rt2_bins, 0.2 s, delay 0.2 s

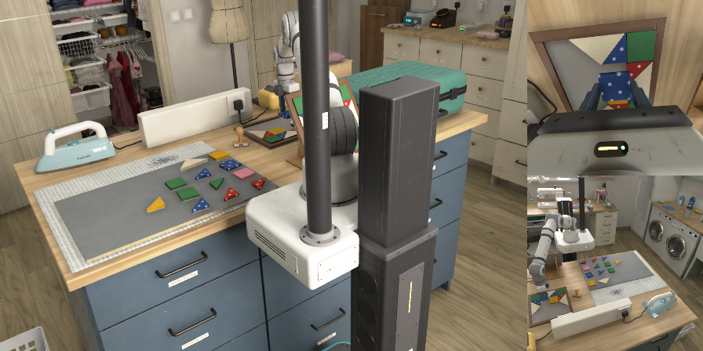R 684 -314 71, 0 0 -100, -100 0 0, 53. Base. Camera -760 692 683, 77 -46 -45, -55 -83 -8

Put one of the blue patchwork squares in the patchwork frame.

0 128 128 114 128 128 128 140 128 128 128
